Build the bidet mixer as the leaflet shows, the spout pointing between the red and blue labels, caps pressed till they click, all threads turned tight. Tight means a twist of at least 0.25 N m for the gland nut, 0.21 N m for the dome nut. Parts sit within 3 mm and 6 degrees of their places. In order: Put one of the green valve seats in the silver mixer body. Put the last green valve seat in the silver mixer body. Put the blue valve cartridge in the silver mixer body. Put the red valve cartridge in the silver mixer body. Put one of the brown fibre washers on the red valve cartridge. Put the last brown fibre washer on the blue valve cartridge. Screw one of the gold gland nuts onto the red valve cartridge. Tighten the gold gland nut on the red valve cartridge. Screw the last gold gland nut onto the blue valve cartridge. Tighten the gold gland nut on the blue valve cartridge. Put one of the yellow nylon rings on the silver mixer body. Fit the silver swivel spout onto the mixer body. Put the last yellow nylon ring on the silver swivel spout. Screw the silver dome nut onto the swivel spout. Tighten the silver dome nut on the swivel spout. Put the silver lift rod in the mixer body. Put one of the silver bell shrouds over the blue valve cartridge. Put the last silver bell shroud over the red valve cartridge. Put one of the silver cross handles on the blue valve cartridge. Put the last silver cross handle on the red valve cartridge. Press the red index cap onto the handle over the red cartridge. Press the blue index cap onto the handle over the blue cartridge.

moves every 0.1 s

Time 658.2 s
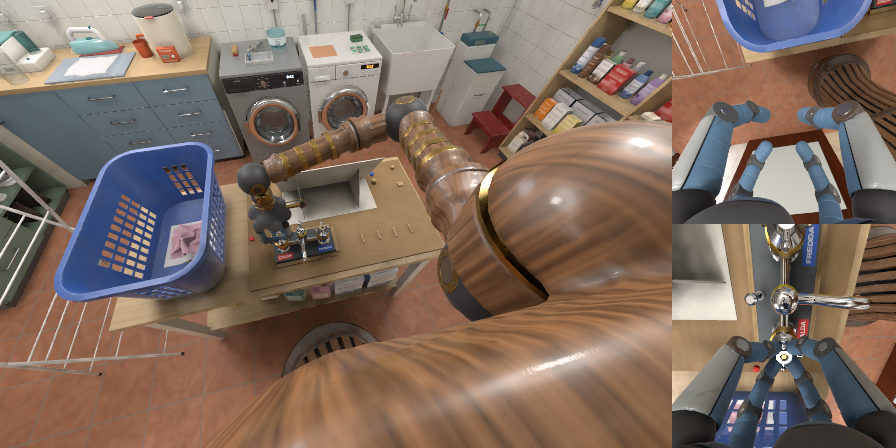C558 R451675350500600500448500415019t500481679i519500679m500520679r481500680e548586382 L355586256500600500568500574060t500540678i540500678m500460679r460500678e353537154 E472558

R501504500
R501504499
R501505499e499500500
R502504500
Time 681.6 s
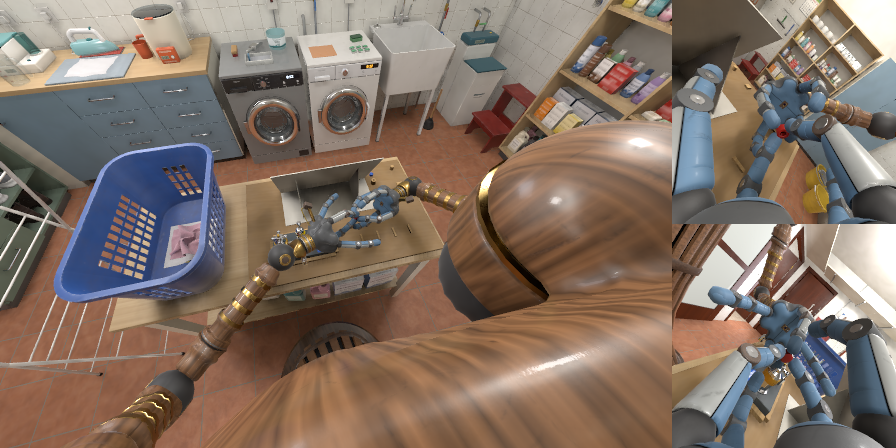C558 R523664361419488442442500581014t500489679i559500679m500523681r440500679e626626321 L518663359581512558510401507013t500515678i616500677m501483678r380500675e401665233 E472558

Rm500504500
Rt500495500
Rt500494500m500504500 Lm499511494r502500501
Rt500494500m500503500
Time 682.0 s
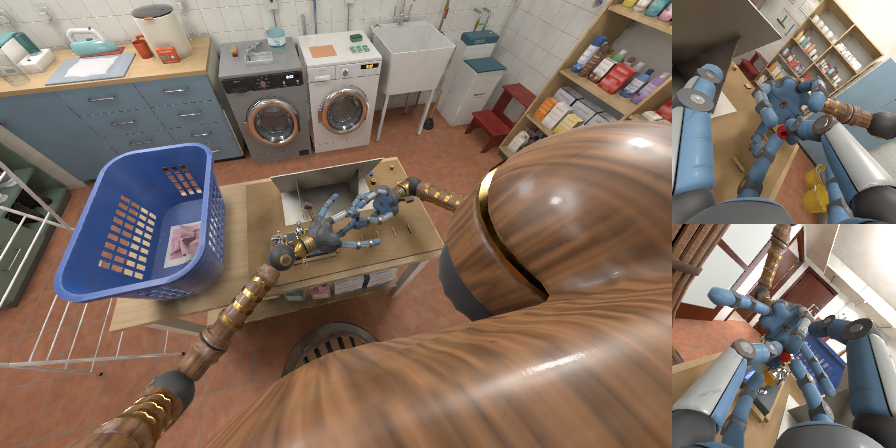C558 R522664361419488442442500581024t500482680i559500679m500526680r440500679e626626321 L518663359581512558510401507013t500515678i616500677m499483678r383500676e401665233 E472558

Rt500494500m500501500
Rt500494499m500501500
Rt500494499m500501499 Lm501511494
Rt500494499m500502499
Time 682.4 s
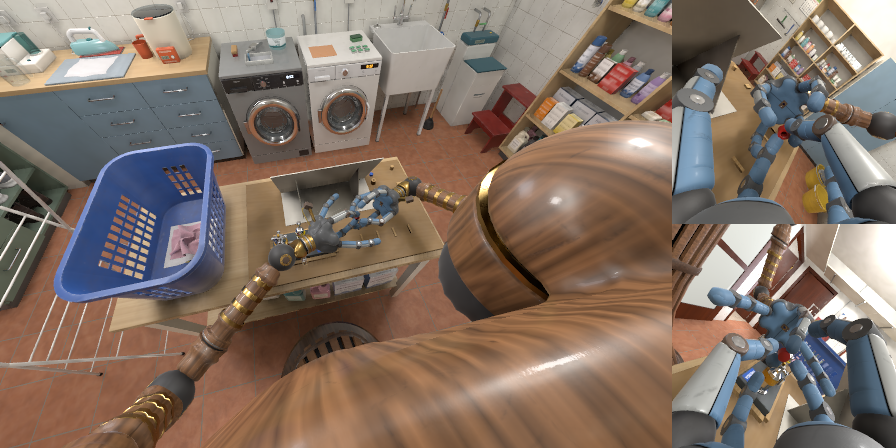C558 R522664361419488442442500581032t500476679i559500679m500528680r440500679e626626321 L518663359581512558510401507013t500515678i616500677m498483678r384500677e401665233 E472558

Rt500495500
hold
hold
hold
R498498497 Lm502511494
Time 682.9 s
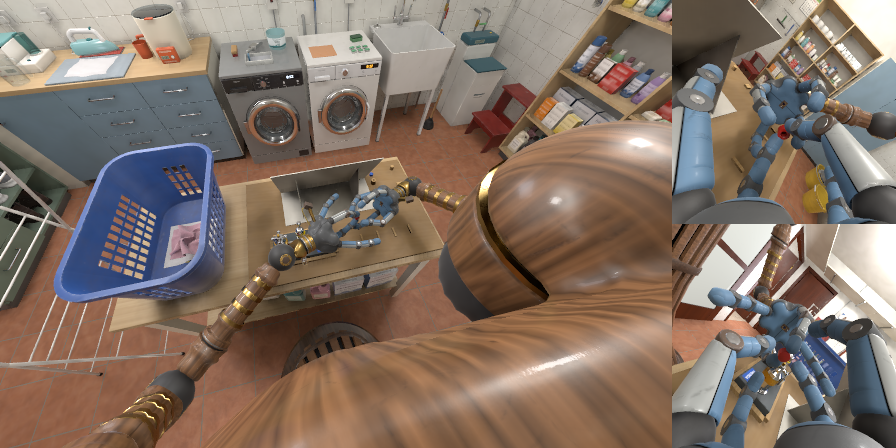C558 R522664361419488442442500581040t500470679i559500679m500529679r440500679e626626321 L518663359581512558510401507013t500515678i616500677m498483678r384500677e401665233 E472558

R497498497
hold
R499499498
hold
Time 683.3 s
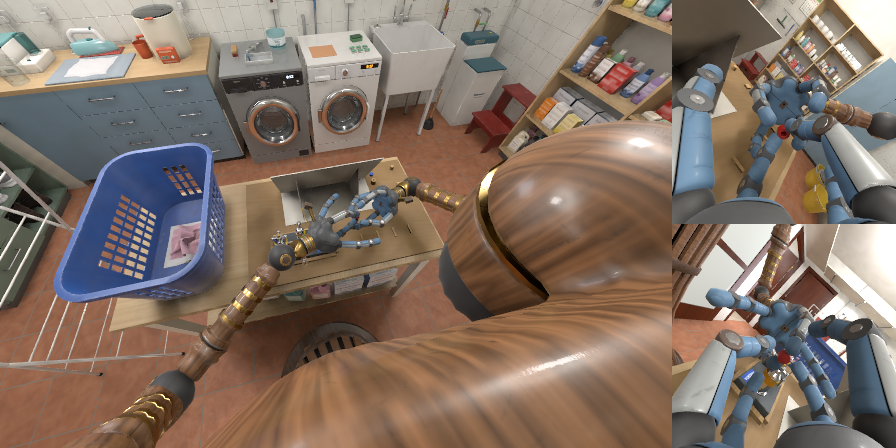C558 R522664361419488442442500581040t500470679i559500679m500529679r440500679e626626321 L518663359581512558510401507013t500515678i616500677m500483678r384500677e401665233 E472558

hold
Rt500506501m500496500
hold
Rt500506501m500496500
Rt500506500m500496500
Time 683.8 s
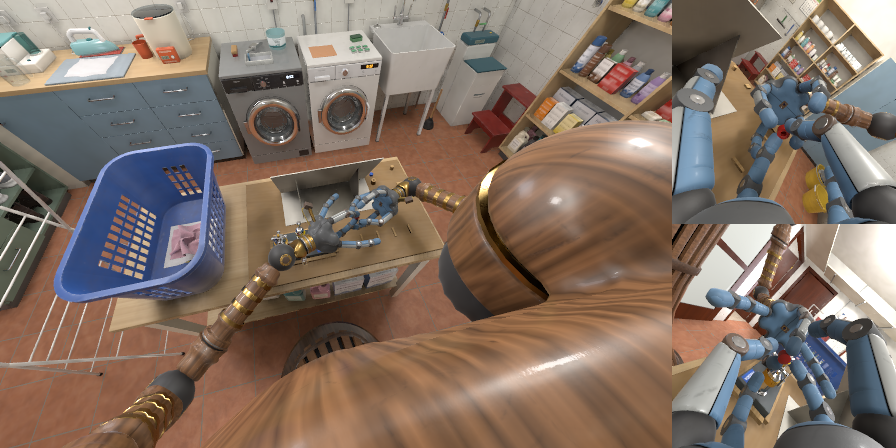C558 R522664361419488442442500581031t500475680i559500679m500526679r440500679e626626320 L518663359581512558510401507013t500515678i616500677m500483678r384500677e401665233 E472558

Rt500507499m500496500
Rm500496500
Rm500496500
Rm500495500
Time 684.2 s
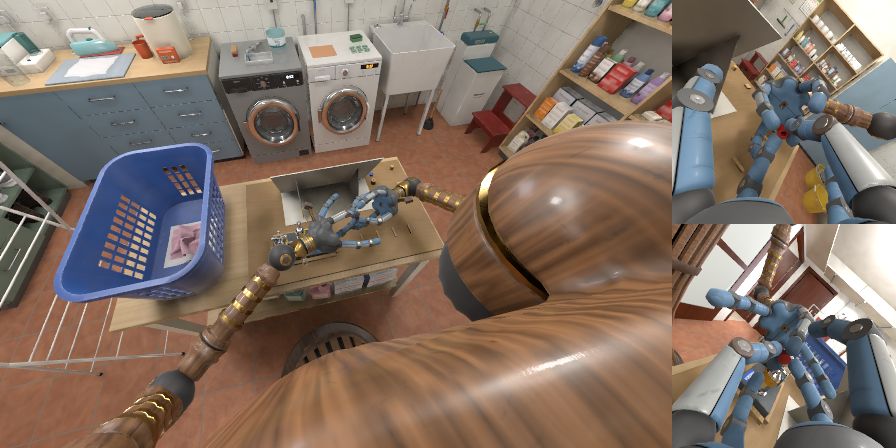C558 R522664361419488442442500581020t500482679i559500679m500522680r440500679e626626320 L518663359581512558510401507013t500515678i616500677m500483678r384500677e401665233 E472558

Rm500495499
hold
Rm500497499
Rm500496498
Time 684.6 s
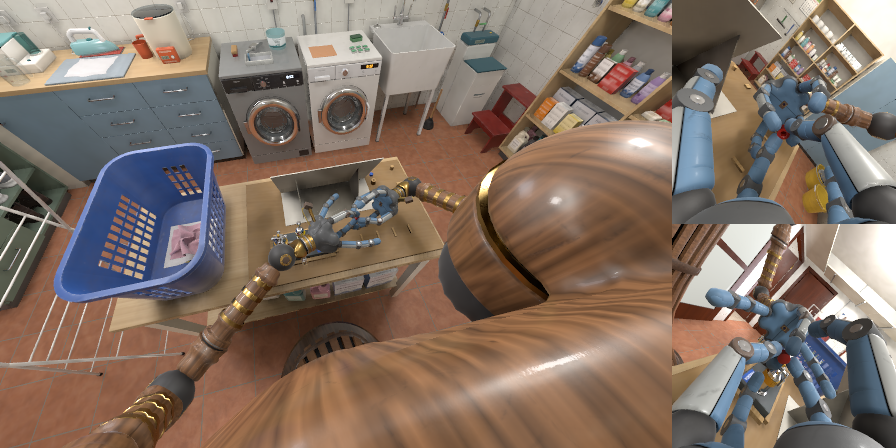C558 R522664361419488442442500581016t500482679i559500679m500519679r440500679e626626320 L518663359581512558510401507013t500515678i616500677m500483678r384500677e401665233 E472558

Rt500506500m500496500
Rt500507499m500496500
Rt500507499
Rt500508499m500496500
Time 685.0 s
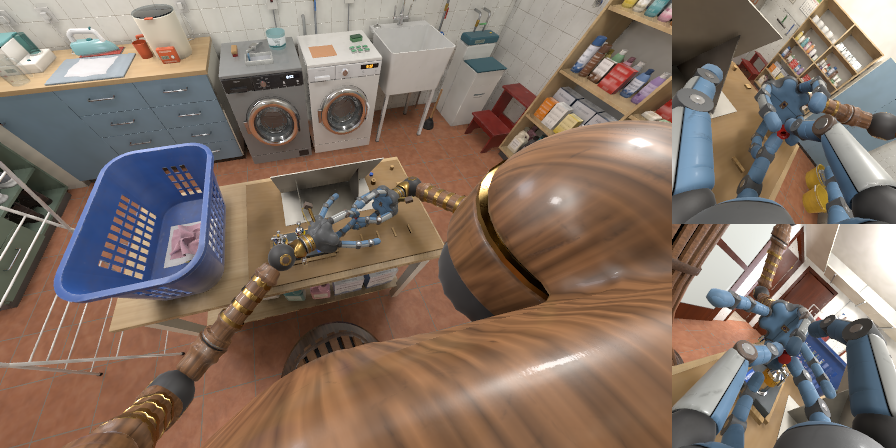C558 R522664361419488442442500581014t500485680i559500679m500519681r440500679e626626320 L518663359581512558510401507013t500515678i616500677m500483678r384500677e401665233 E472558

Rt500508498
Rt500509497m500494499
Rt500509495m500492497
Rt500505496 Lm498511494
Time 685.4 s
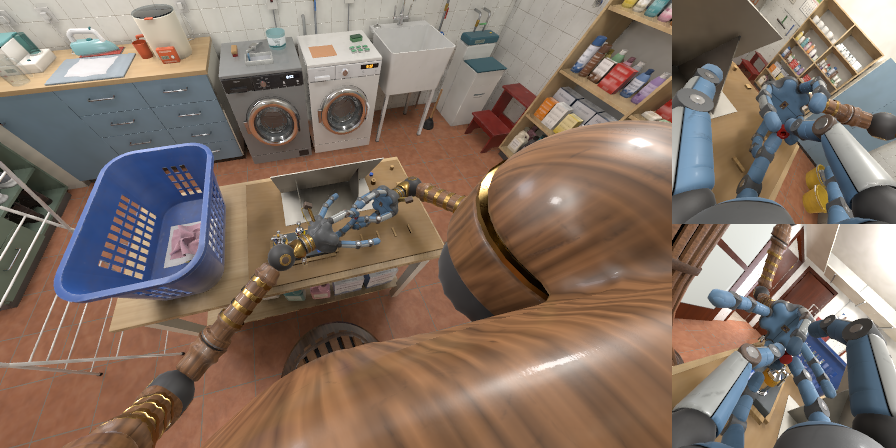C558 R522664361419488442442500581013t500488681i559500679m500521684r440500679e626626320 L518663359581512558510401507013t500515678i616500677m501483678r384500677e401665233 E472558

hold
hold
hold
Lt500494497m499508496
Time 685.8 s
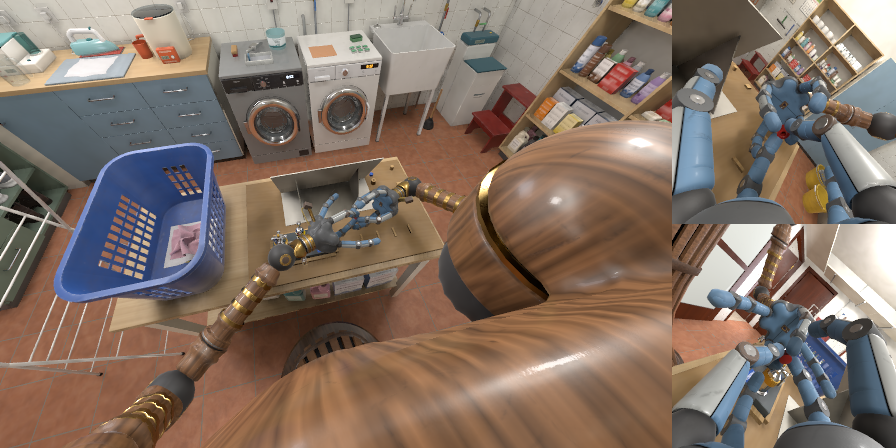C558 R522664361419488442442500581013t500487680i559500679m500520683r440500679e626626320 L518663359581512558510401507013t500515678i616500677m500483678r384500677e401665233 E472558

Lt500498499m500503499
Lt500501500m500499500
Lt500501500m500499500
Lt500502500m500498500
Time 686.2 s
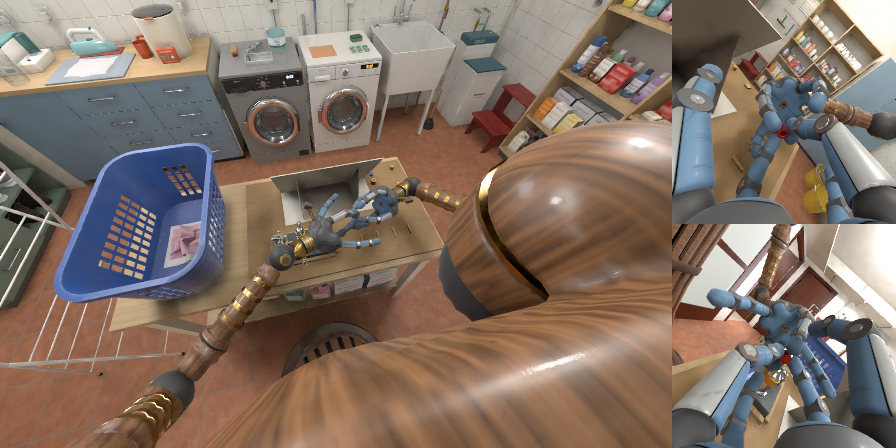C558 R522664361419488442442500581013t500487680i559500679m500520683r440500679e626626320 L518663359581512558510401507016t500517679i616500677m500481679r384500677e401665233 E472558

Lt500502500m500498500
Lt500507500i505500497m500494500r494500497
Lt500509500i517500491m500492500r483500491
Li520500489m500494500r480500488
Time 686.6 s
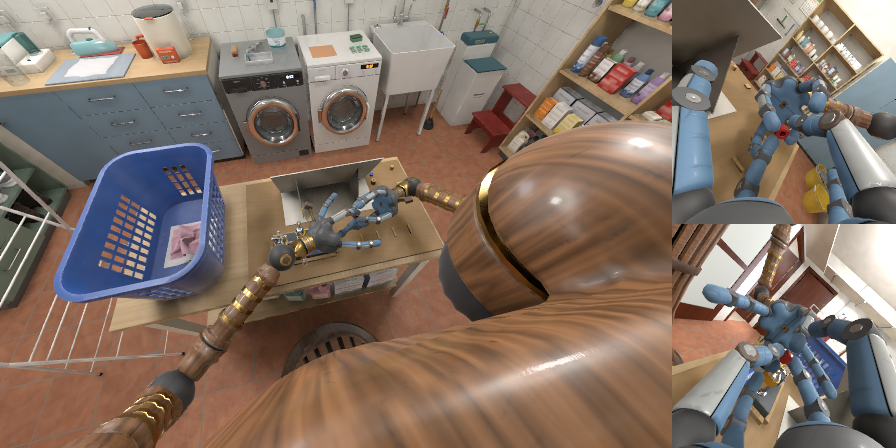C558 R522664361419488442442500581013t500487680i559500679m500520683r440500679e626626320 L518663359581512558510401507030t500524679i626500672m500475678r374500672e401665233 E472558

Li519500488r480500487
Li513500490r486500490
Li509500493r490500492
Li507500494
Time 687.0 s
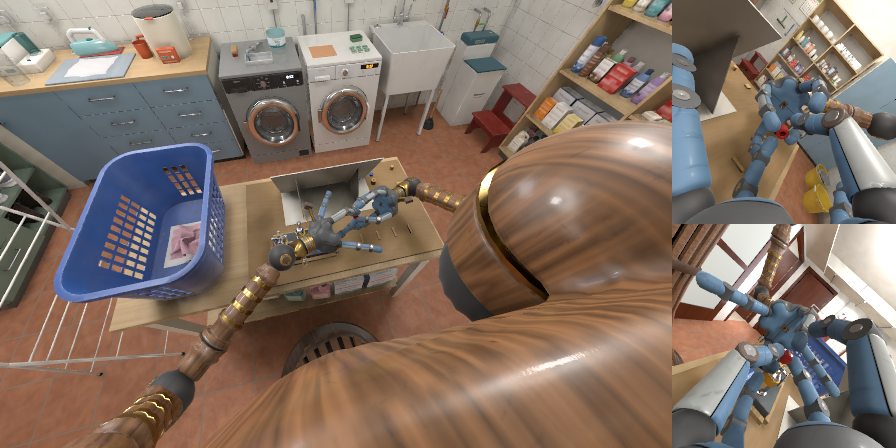C558 R522664361419488442442500581013t500487680i559500679m500520683r440500679e626626320 L518663359581512558510401507034t500526679i642500661m500474679r357500661e401665233 E472558

Lr497500497
L499499498r497500497
L496499496r496500497
L493498494
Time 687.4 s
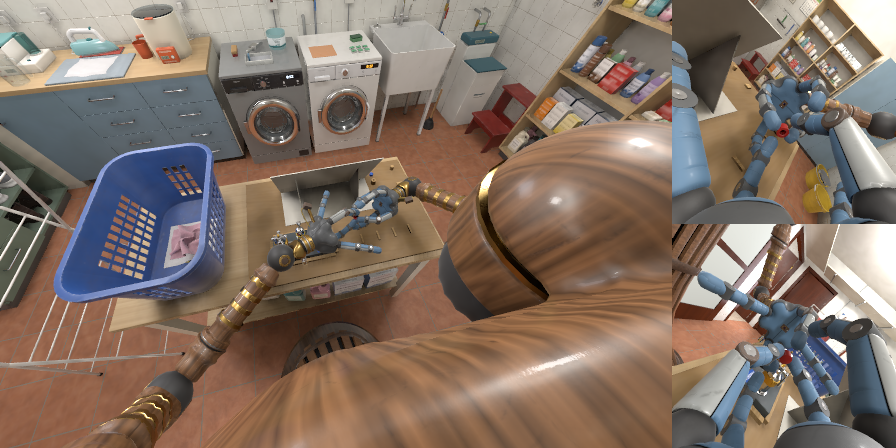C558 R522664361419488442442500581013t500487680i559500679m500520683r440500679e626626320 L517663358581512558510401507034t500526679i645500658m500473679r356500659e400665232 E472558

L491498492r497500497
L489497490r499500499
L483492486
L478488481e474489488
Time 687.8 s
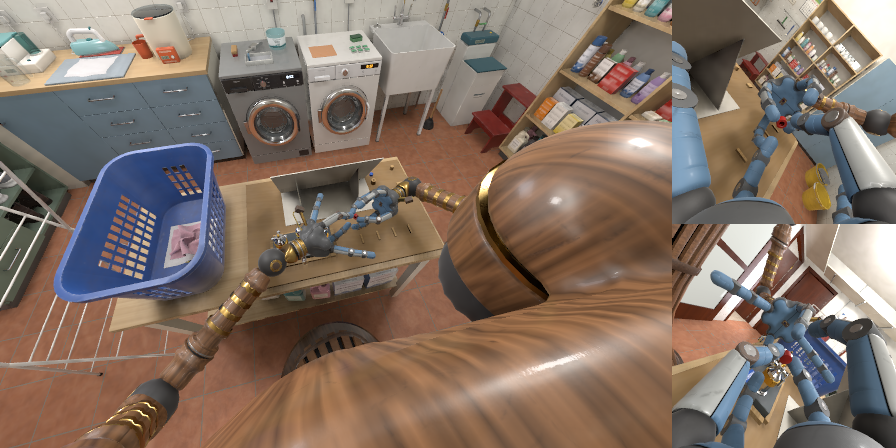C558 R522664361419488442442500581013t500487680i559500679m500520683r440500679e626626320 L510661353581512558510401507034t500526679i646500658m500473679r354500657e394662228 E472558

L478481478e474488486
L479476478
L481473478
L482473480
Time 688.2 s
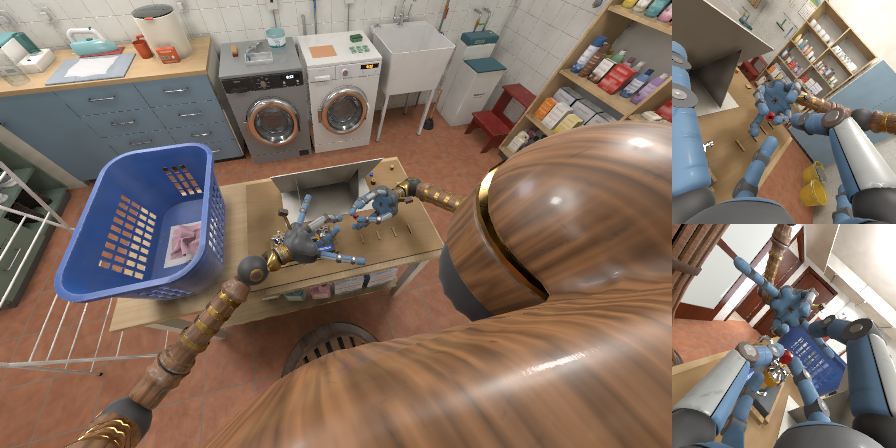C558 R522664361419488442442500581013t500487680i559500679m500520683r440500679e626626321 L501651344581512558510401507034t500527679i646500658m500473679r354500657e385658220 E472558

L486478483
L490484487
L495491493
hold
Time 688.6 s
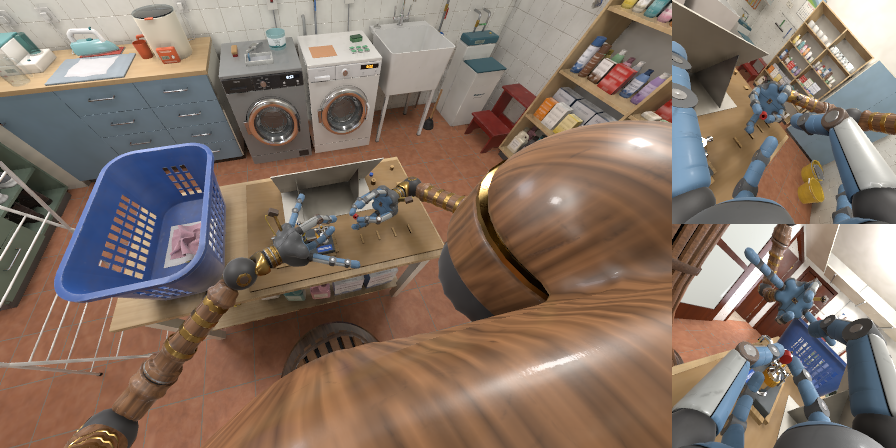C558 R522664361419488442442500581013t500487680i559500679m500520683r440500679e626626321 L498645340581512558510401507034t500527679i646500658m500473679r354500657e381656216 E472558

hold
hold
R502503498503501494500 L495491494
R505507497507503488500e517480498 L488483490500500501500
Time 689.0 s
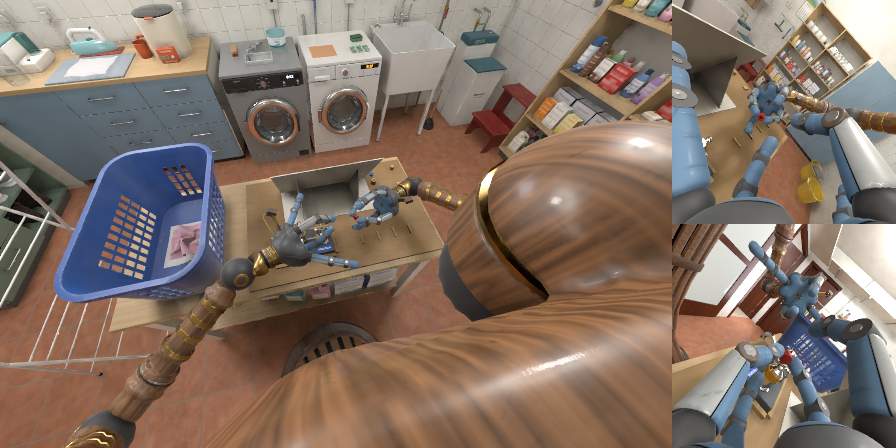C558 R522666361418495443443501582013t500487680i559500679m500520683r440500679e627625320 L496643339581512558510401507034t500527679i646500658m500473679r354500657e380655215 E472558

R506507498509503485500 L480474485499501504500
R505507500509503484500 L472468480498503507500
R504508501509504484500 L466468478497504510500
R502508503510504484500e516471502 L464471476496505512500e460466502
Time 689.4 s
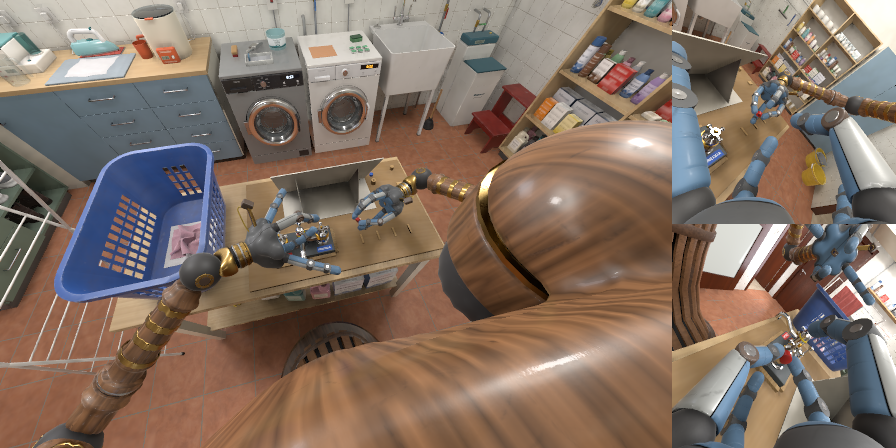C558 R524671362417523449448503585013t500487680i559500679m500520683r440500679e636614319 L483630331581524554523403510034t500527679i646500658m500473679r354500657e370648213 E472558

R502508504510503483500 L462474475496505512500e456459501
R501507504509503483500 L460477475496505512500e457454496
R500507505509504484500 L459481474496505512500e460451491
R500506505510504484500 L458484473496505512500
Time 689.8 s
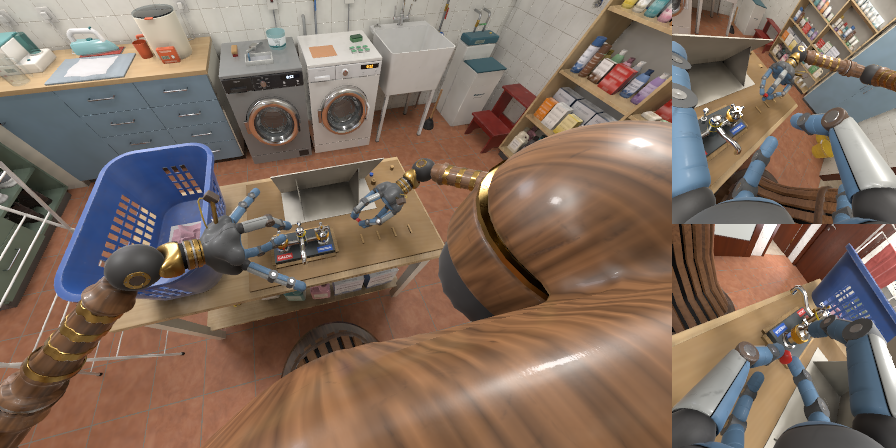C558 R525675364423546457452503588013t500487680i559500679m500520683r440500679e641599322 L467622321578541547539409514034t500527679i646500658m500473679r354500657e352628210 E472558

R500506505510503484500 L457487474496505512500
R499506506509503484500 L456488475496505512500
R498507506509504484500e496460524 L455489475495505512500
R498507506510504483500 L456488474495505513500
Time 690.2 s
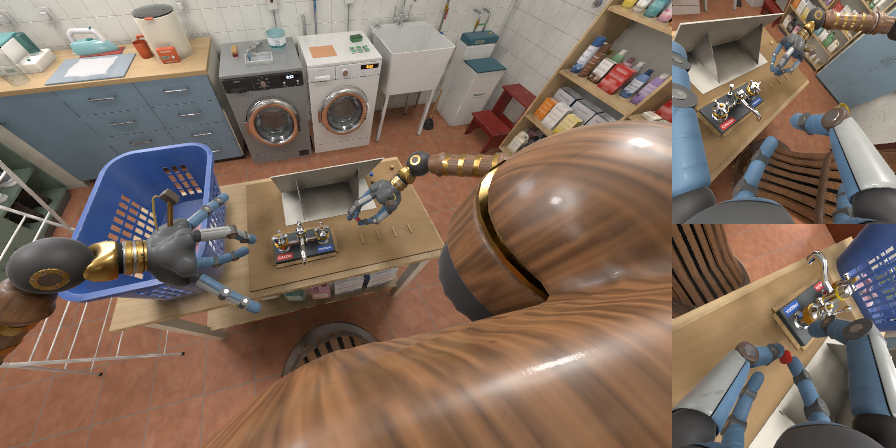C558 R525680368438572470458502591013t500487680i559500679m500520683r440500679e642583330 L445617308571560538559421516034t500527679i646500658m500473679r354500657e341608200 E472558

R498506506510503483500 L457488473496505513500
R498506506510503484500 L457489473496505512500
R498507505509504484500 L457489473495505512500e493460477
R498508504509504484500 L457488474495505513500
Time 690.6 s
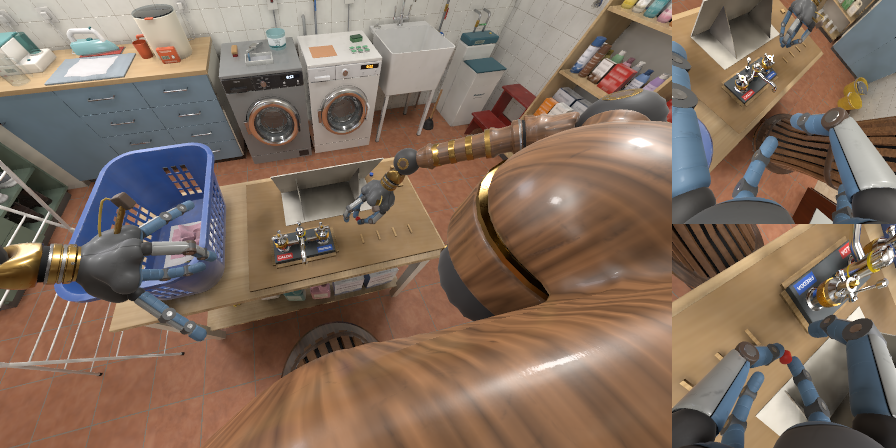C558 R525684372457589484463499593013t500487680i559500679m500520683r440500679e634563345 L426613296560575529574435516034t500527679i646500658m500473679r354500657e337590188 E472558

R498508503509503484500e468474532 L456488474495505513500
R498508503509503484500e473491525 L457489474495505512500
R498509504510504483500e470498526 L458489474495505512500
R499510504510504483500 L458489474496505513500
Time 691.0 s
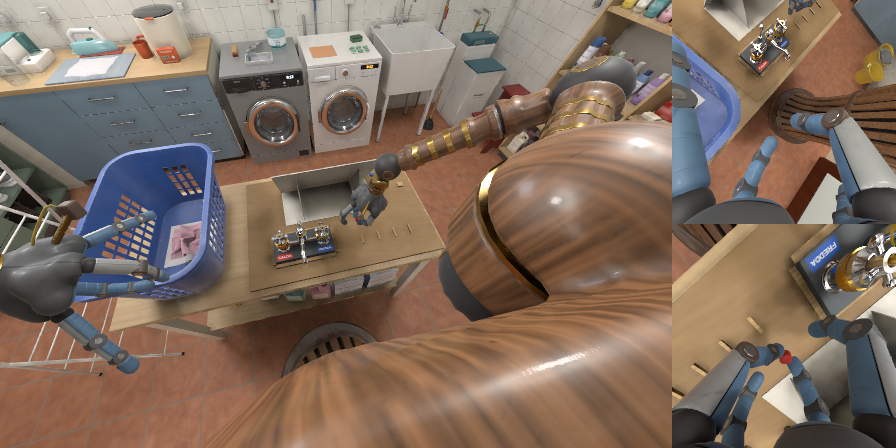C558 R525688374477597497466495594013t500487680i559500679m500520683r440500679e621555357 L409609286548585521584448514034t500527679i646500658m500473679r354500657e338576177 E472558

R498513503509503484500 L457489475496504513500
R498516503509503485500 L457488474495504513500
R499523503506502491500 L457489474495505513500
R501529503502501497500e487525508 L458489475495505513500e506472484
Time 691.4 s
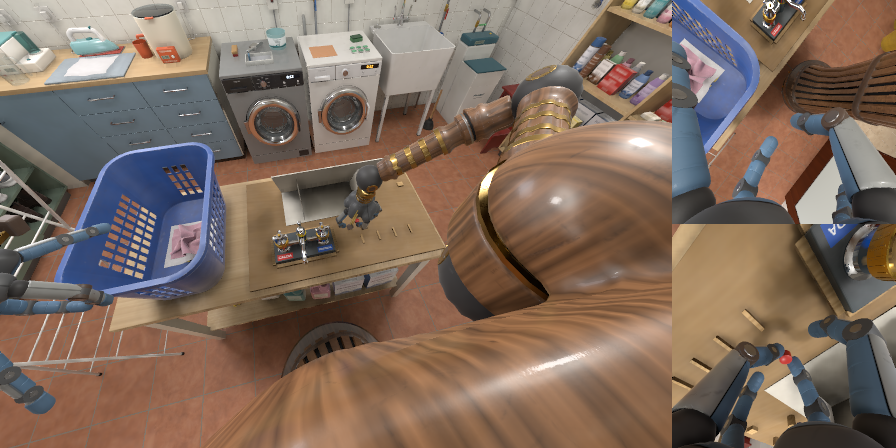C558 R525698376496600509469490594013t500487680i559500679m500520683r440500679e610562366 L387604273530595512594469510034t500527679i646500658m500473679r354500657e342565167 E472558

R502524501 L459489475495504513500
R502514500 L461489476495504512500
R501509498e500512499 L470492480496503509500
R500506499e502515497 L479495487498502506500
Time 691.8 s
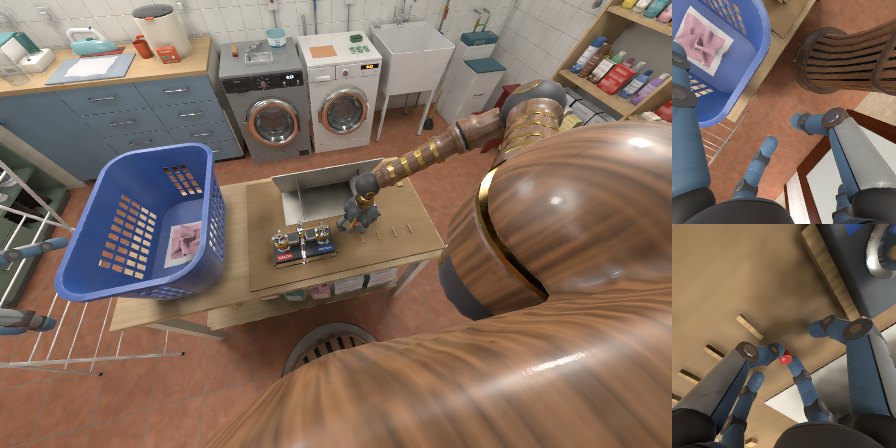C558 R525704377497600509469490594013t500487680i559500679m500520683r440500679e609569367 L371601264516599506598484507034t500527679i646500658m500473679r354500657e345557160 E472558

R500504499e503511497 L489497493
Re501504499
hold
hold
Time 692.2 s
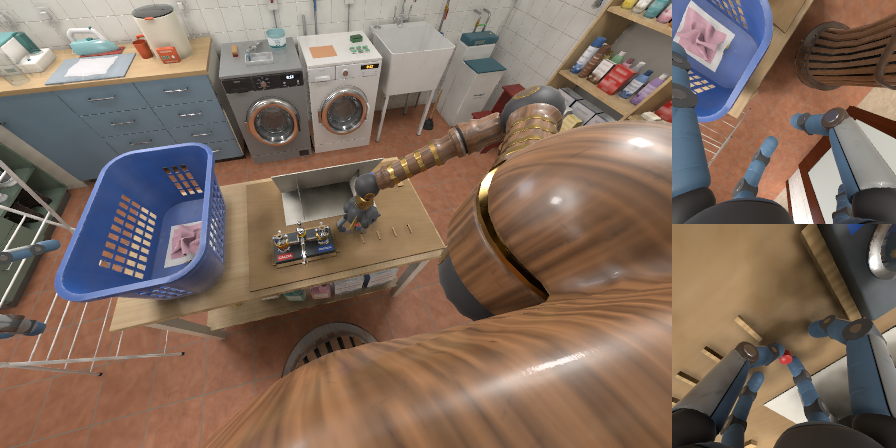C558 R525705377497600509469490595013t500487680i559500679m500520683r440500679e610572366 L369600263514599505599485506034t500527679i646500658m500473679r354500657e346556159 E472558

Rt500501499
hold
R502500500t500502498
Rt500504497
